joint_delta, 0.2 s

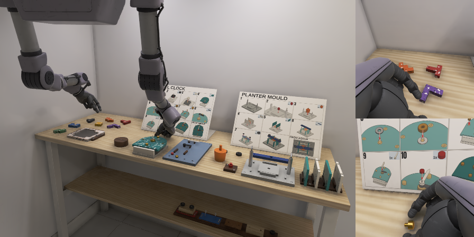R joints 13 -2 49 45 -24 -1, 509 -150 18, 12 63 -77, 94 -32 -12, 13, tips 15 27 124, 22 66 125, 5 43 74, -11 40 66, -27 37 59. L joints 7 2 80 23 -48 16, 531 207 135, 6 -51 -86, -97 -24 8, 15, tips 15 -25 125, 22 -67 125, 5 -43 74, -11 -40 66, -27 -37 59. Torso joints 790. Base. Camera -785 -449 511, 95 14 -28, 15 -99 2

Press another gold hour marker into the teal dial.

R511500474512512487501t500500500i500500500m500500500r500500500l500500500 L500500500500500500499t499499499i500500500m500500499r500500500l500500501 B500500500
